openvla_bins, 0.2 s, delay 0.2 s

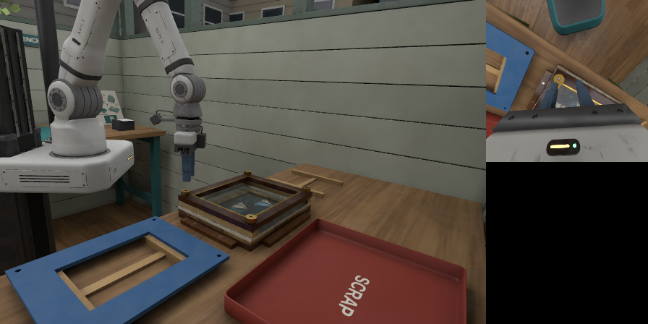R -148 33 755, -5 96 27, 3 -27 96, 36. Base. Camera 351, 5 -96 -26

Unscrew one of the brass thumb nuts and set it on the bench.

128 128 128 128 128 128 84 128 128 128
